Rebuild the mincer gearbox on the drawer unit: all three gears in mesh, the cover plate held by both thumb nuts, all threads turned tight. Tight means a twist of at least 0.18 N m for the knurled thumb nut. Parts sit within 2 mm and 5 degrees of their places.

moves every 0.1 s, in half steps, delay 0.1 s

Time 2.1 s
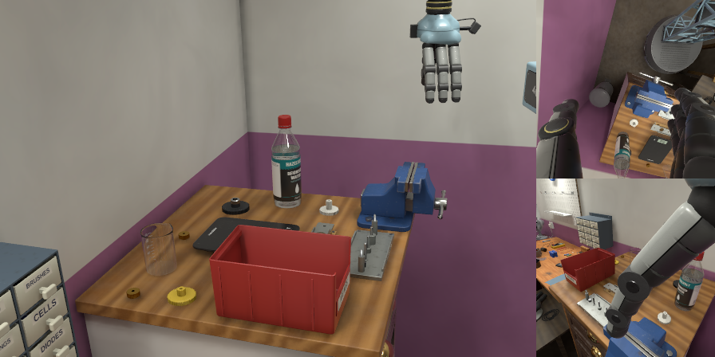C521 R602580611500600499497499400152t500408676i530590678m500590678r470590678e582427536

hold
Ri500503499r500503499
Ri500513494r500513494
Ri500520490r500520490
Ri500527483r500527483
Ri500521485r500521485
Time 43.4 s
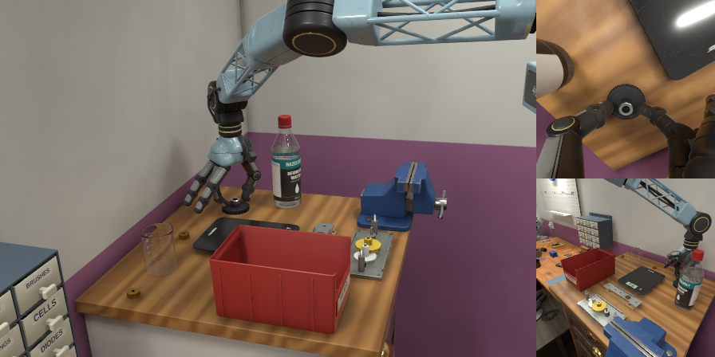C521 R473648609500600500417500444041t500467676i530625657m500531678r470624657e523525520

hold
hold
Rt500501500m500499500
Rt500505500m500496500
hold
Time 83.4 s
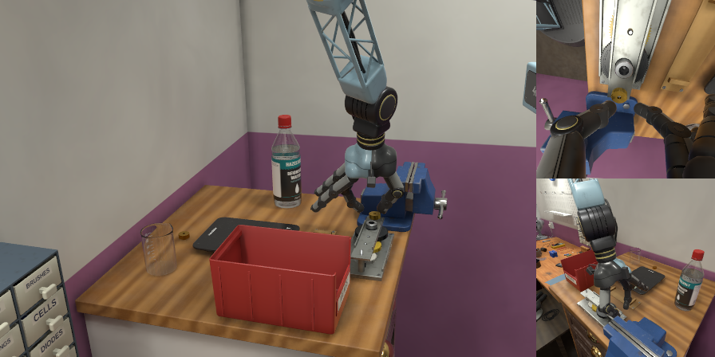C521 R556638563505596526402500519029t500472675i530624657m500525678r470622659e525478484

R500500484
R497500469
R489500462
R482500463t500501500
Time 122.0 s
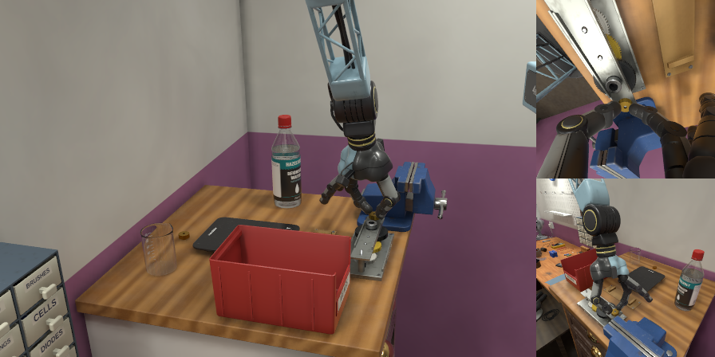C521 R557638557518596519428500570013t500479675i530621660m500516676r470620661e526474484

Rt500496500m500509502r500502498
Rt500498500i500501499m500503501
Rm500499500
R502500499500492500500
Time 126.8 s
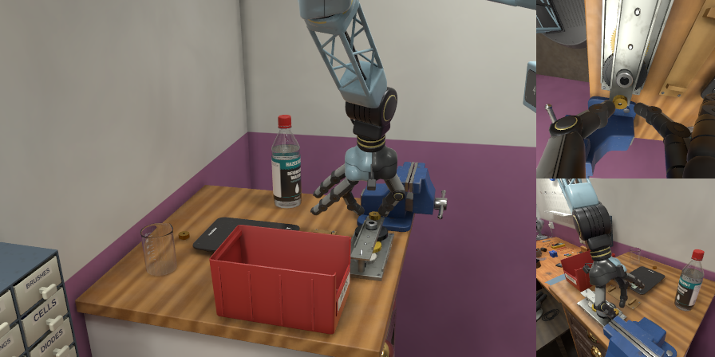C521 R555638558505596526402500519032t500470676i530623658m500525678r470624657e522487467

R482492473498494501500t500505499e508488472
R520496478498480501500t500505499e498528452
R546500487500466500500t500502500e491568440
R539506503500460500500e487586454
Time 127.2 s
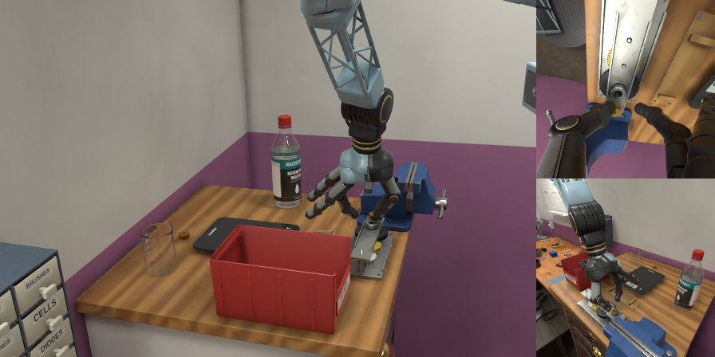C521 R553637552504597526401500513030t500472676i530623658m500525678r470625657e523486461

R520508520500460500500t500499500
R508508528500460500500
R504502523500460500500
R502502514500460500500m500503501
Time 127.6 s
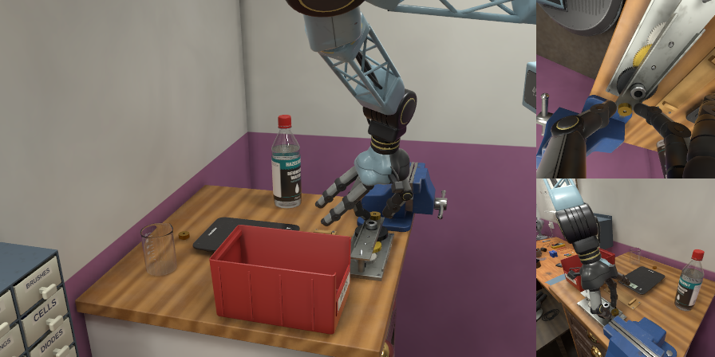C521 R558638555496597526401500485028t500473676i530623658m500524677r470625657e521502454

R502502509500466500500m500502500e495548491
R501502504500480500500m500501500
hold
R500500500
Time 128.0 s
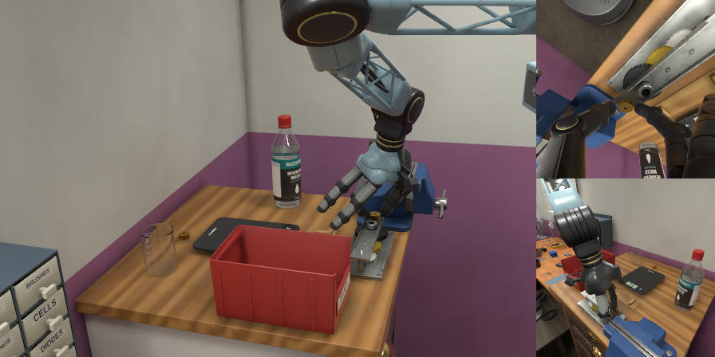C521 R559638557491597524407500463030t500472676i530623658m500525678r470625657e520511453

hold
Rt500503500m500498500
Rt500505500m500496500
hold
Rt500505500m500496500
Rt500505500m500496500
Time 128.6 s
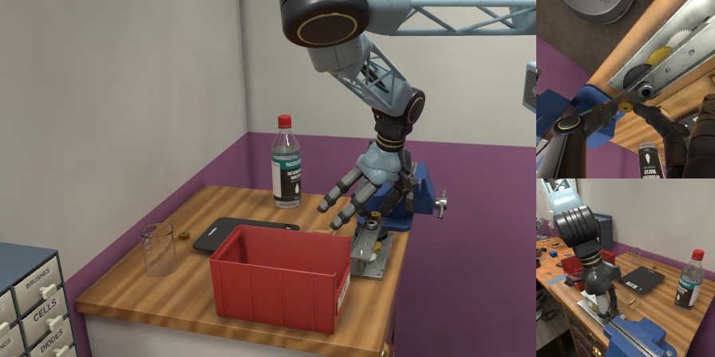C521 R559638557491597524407500462023t500476676i530623658m500522678r470625657e520511453

Rt500505500m500496500
Rt500502499m500497499
Rt500504498i500499500m500493497r500497503
R500500500500506500500t500505498i500498501m500491497r500496504
R500500500500522500500i500499501r500494505
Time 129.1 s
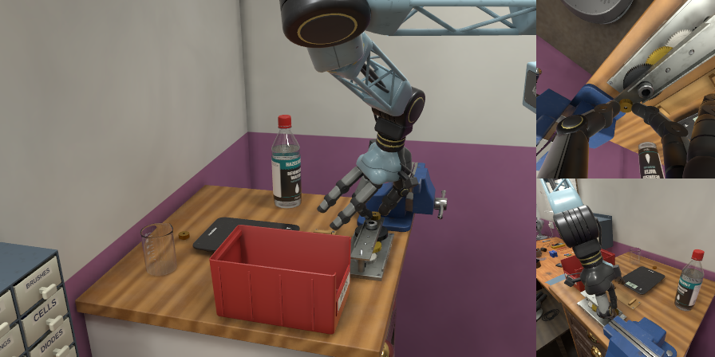C521 R559638557491597524407500462017t500479676i530622659m500520678r470624657e520511453

R497500500501534502500i500501499
R497500500500540500500m500493498e503456513
R497502500500540500500r500498501
R498502501500540500500i500498501
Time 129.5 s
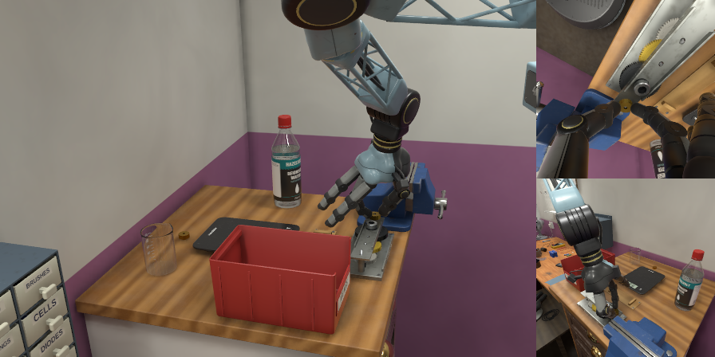C521 R558638557495596526402500482015t500480675i530619662m500519677r470618662e520504455

R498502501500540500500
R498502501500540500500
R498502501500540500500e507448549
R498502501500540500500
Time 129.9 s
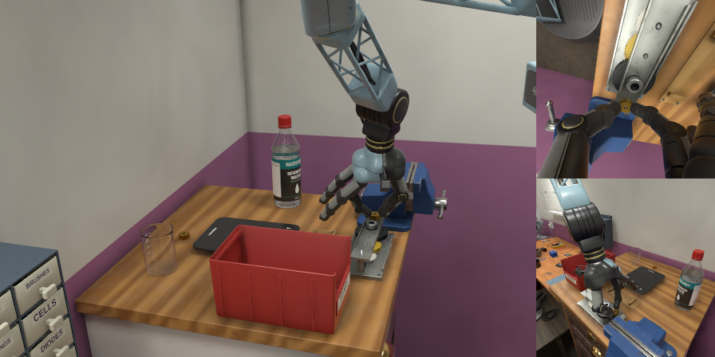C521 R558638557502596526401500510013t500481675i530617663m500518677r470617663e521493462

R498502504500542500500e509446560
R500504503499542498500
R500504503499540498500e515448574
R500504503499540498500
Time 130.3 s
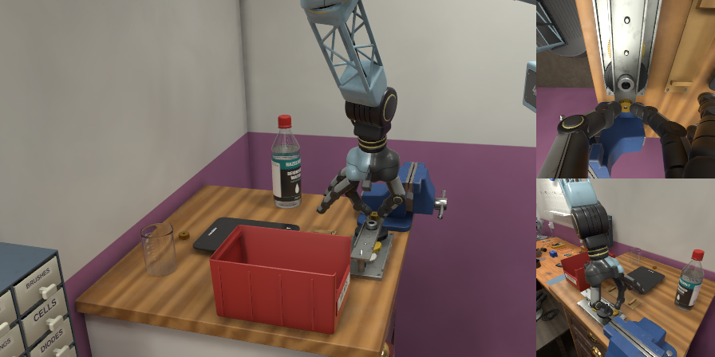C521 R557638557510596525408499539012t500482675i530617663m500517676r470617663e524481474

R503504503500540500500i500499501e513468562
R501504504500540500500e502496524
R503506503499534498500
R503506500499520498500
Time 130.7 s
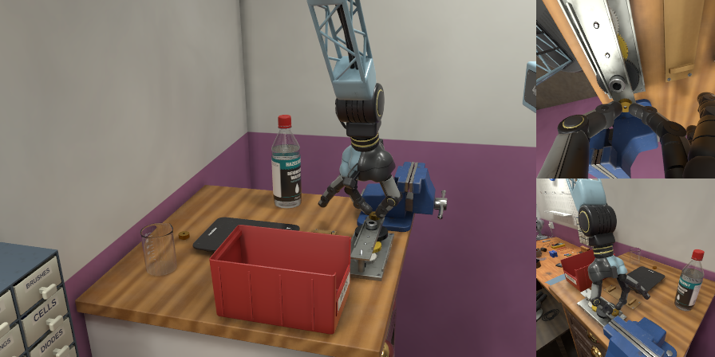C521 R557637557516596521422499563009t500482675i530617663m500515676r470617663e526474484

Rr500500501
Rt500503499i500499501m500495499r500499501
Rt500502500m500497500
Rt500501500m500498500r500499500
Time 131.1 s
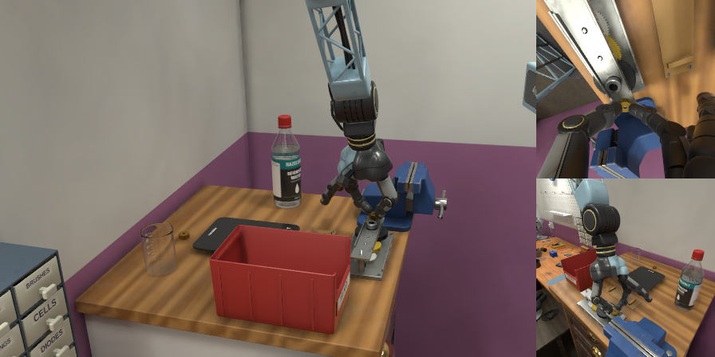C521 R557637557518596519428499569009t500482675i530616664m500515676r470617663e526475483

Rt500500499i500500499m500499500r500502499
Rt500499500i500501499m500501500
Ri500501499
Rt500498500m500501500
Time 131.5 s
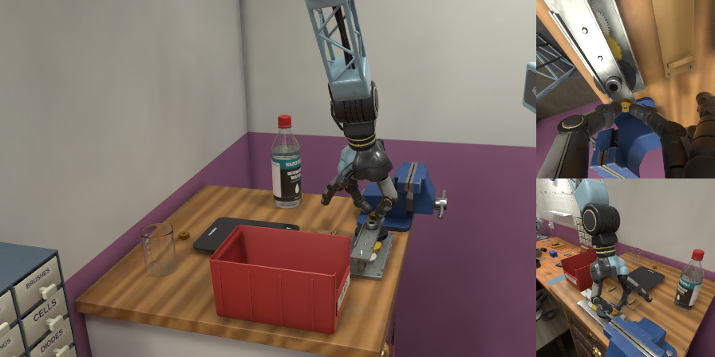C521 R557638557518596519428499569010t500482674i530616664m500515675r470618663e526475483

Rm500502500
Rt500495500m500505501
Rt500490501i500503498m500510502r500503498
Rt500489501i500506496m500513503r500505496
Rt500494501i500506495m500512503r500505496
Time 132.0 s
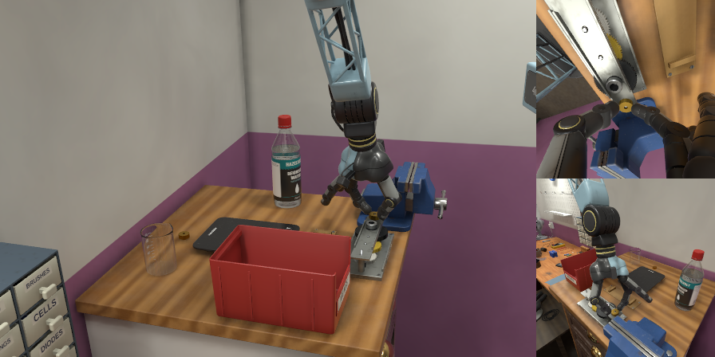C521 R557638557518596519428500570023t500475675i530618662m500522676r470620662e526475483

Ri500504496m500504502r500504496
Rm500499501r500503497
Ri500502498m500497500
hold
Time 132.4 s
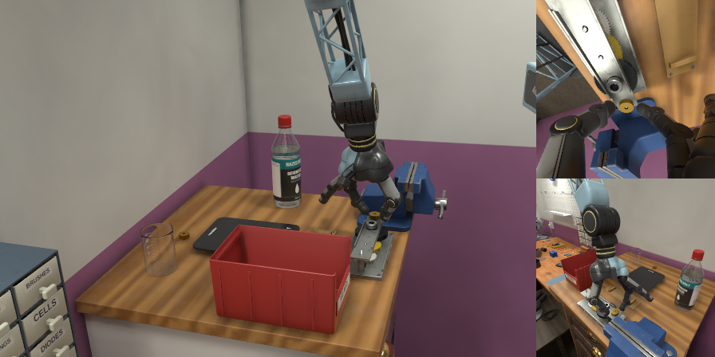C521 R557638557518596519428500569034t500471676i530623658m500528678r470624658e526476483

hold
R501500502497488503500e498500501
R503500500494474505500
R504500502492466506500
R503498503490466506500
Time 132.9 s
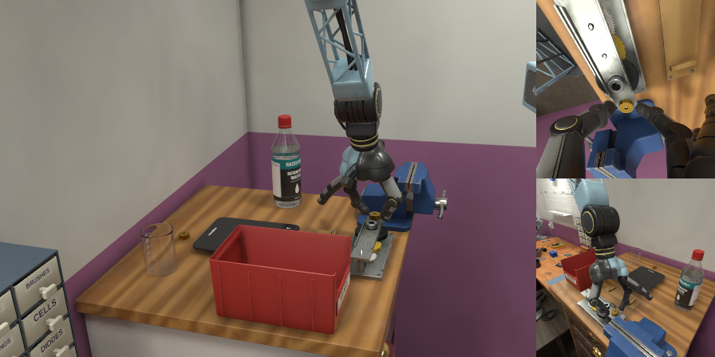C521 R557638557515597519422500563032t500471676i530624657m500527678r470624657e526475484

R503498503491466505500
R503500503491466505500
R503500500491466505500
R503500503490466503500
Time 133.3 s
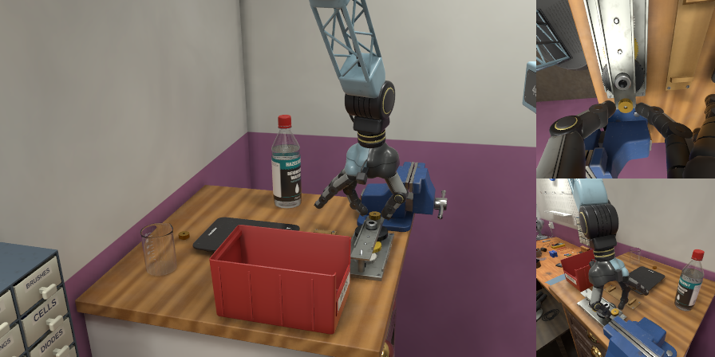C521 R557638557507599515409500542032t500471676i530624657m500527678r470624657e525476486

R503500503490466503500e495514510
R503500503488466502500
R503500503488466502500
R503500503490468501500
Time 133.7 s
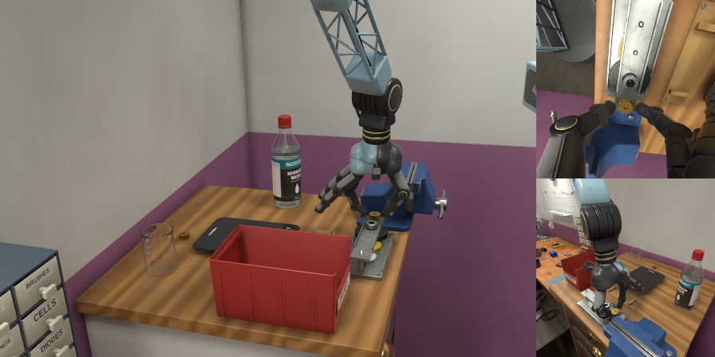C521 R558638558502600509402500518032t500471676i530624657m500527678r470624657e524479488

R503500503490468501500
R500500500490468501500e499508514
R500500500493480501500
hold
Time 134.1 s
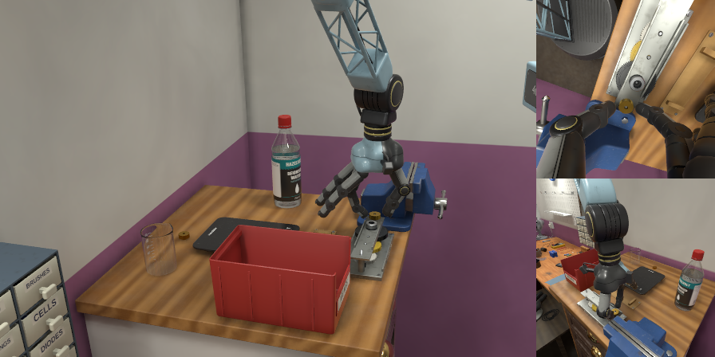C521 R558638558500600502400500494032t500471676i530624657m500527678r470624657e524480492

hold
Rt500501501m500498500
Rt500504501m500494500
Rt500505500
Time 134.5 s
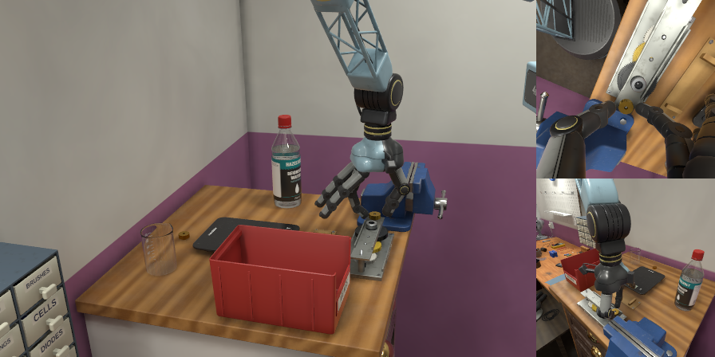C521 R558638558500600500400500491031t500472676i530624657m500526678r470624657e524480493

Rt500506500m500494500
Rt500506500m500494500
Rt500506500m500499500
Rt500506500m500500499
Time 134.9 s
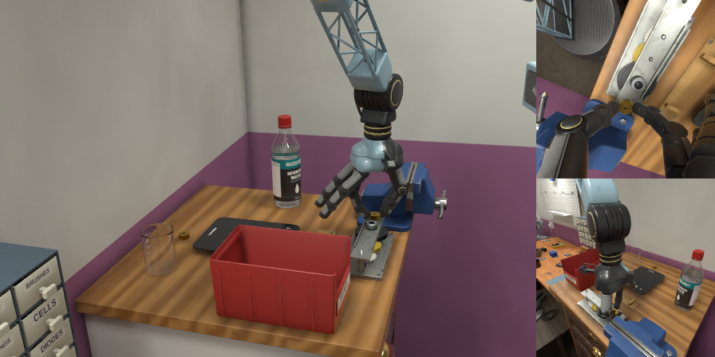C521 R558638558500600500400500491020t500478676i530624657m500521679r470624657e524480493

Rt500505498i500499501m500490496r500499501
Rt500513494i500496504m500474489r500494505
Rt500522489i500493506m500462481r500493506
Ri500492506m500464482r500492506
Rt500516493i500492506m500475489r500492506
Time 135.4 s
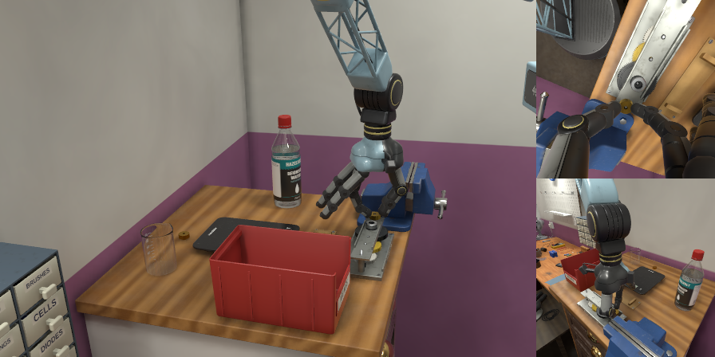C521 R558638558500600501400500491008t500483675i530621660m500514675r470620661e525480493

Ri500492506m500475488r500492506
Ri500492505r500492505
Rt500513494i500492505m500473487r500492505
R504506502500502497500i500492505m500472486r500492505
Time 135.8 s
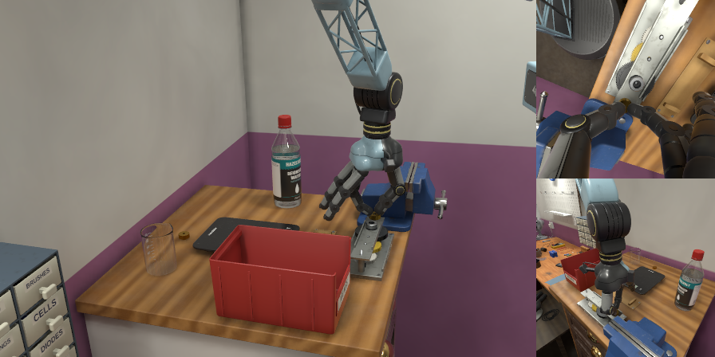C521 R558637558499600500400499491002t500488673i530611668m500513675r470610668e525479493

R504506502500514497500t500514493i500492504m500471485r500492505
R505506503500530500500i500492504m500470484r500493504
R505506503500538500500t500516492i500493504
R505506503500540500500
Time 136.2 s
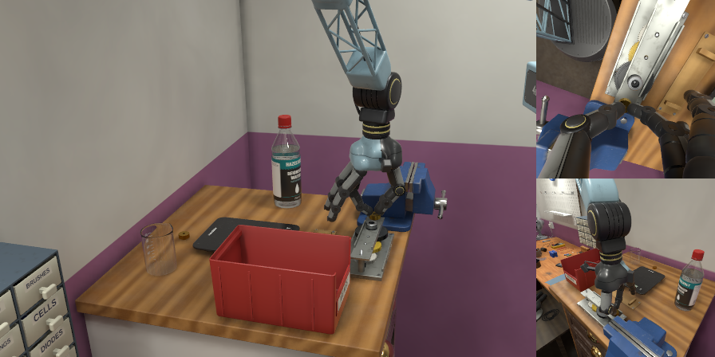C521 R557637558500600501400500501002t500487673i530600673m500513675r470601674e525479493

R505506503499540498500i500496502m500469483r500497501e501502510
R505506503500542500500
R507506502502542499500r500497501
R507506502502542499500
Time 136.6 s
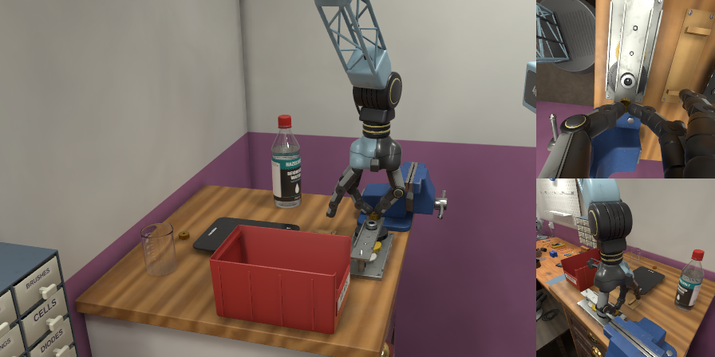C521 R557637558499600500404499528002t500487673i530595676m500513676r470597675e526477496

R507506502499542498500
R507506502499542498500
R506506500500542500500
R506508500502540499500e501502507
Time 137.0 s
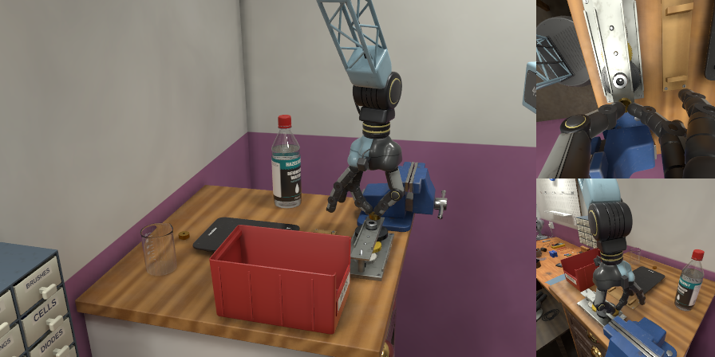C521 R557637558500600500415500553003t500487673i530595676m500513676r470595676e527475498

R507508499500528500500e498506504
hold
hold
Rt500516492m500469483
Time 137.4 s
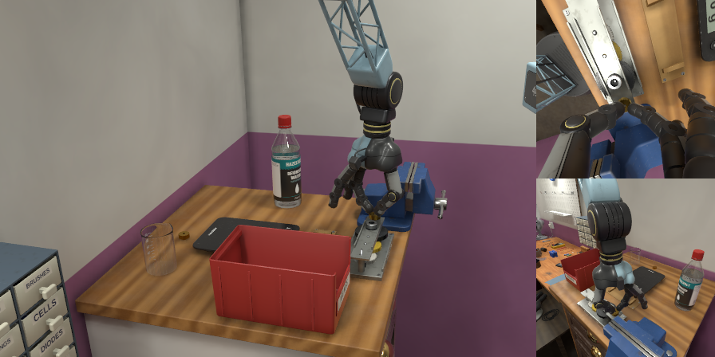C521 R557637559499600501426499567003t500487673i530595676m500513676r470595676e528474499

Rt500508496i500508496m500479490r500507497
Rt500493500i500520489m500500498r500517491
Rt500482503i500520488m500515502r500526483
Rt500480503i500516489m500518502r500521485
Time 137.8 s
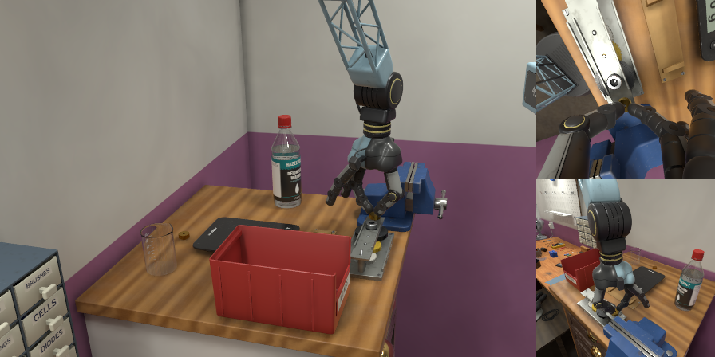C521 R558637559499600501426499567005t500486672i530608670m500514675r470607670e528474499

Rt500477505i500514489m500519504r500513489
R500502500t500489502m500507501r500506495
Rt500497500
Rt500501500m500498500
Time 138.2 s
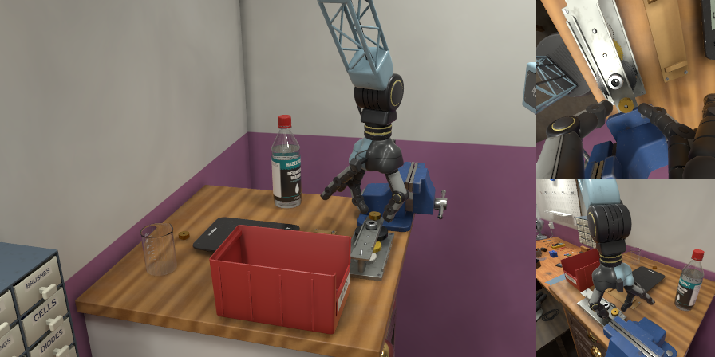C521 R558638559500600500427499568043t500466676i530624658m500532678r470625657e527475499

Rt500502500
hold
Re508486519
Re520470538
Re527464550
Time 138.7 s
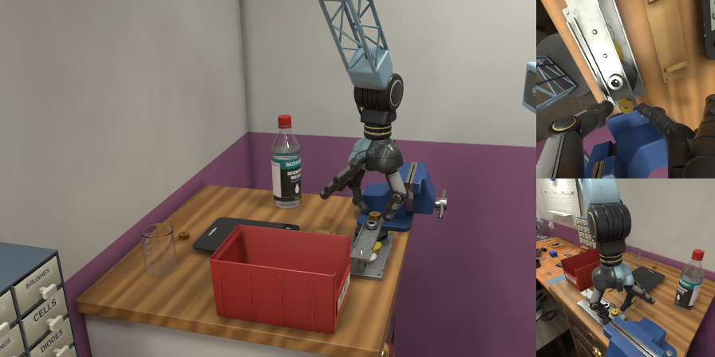C521 R558638558500600501427499568039t500467676i530625657m500530678r470625657e528474501

Re528466552
R500500497499500498500e529468549
Re530470551
Re531472552
